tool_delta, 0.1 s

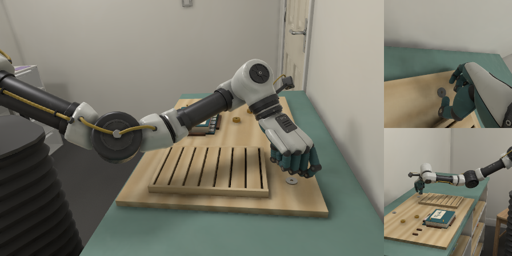R 188 364 500, 0 100 0, 58 0 -82, 19, tips 17 23 106, 17 71 107, 6 43 74, -10 40 66, -22 39 60. Base. Camera 404, -4 43 90, 100 9 0

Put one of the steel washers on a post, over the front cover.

R499500516500500500501t500500500i500500500m500500499r500500500l500500500 B500500500
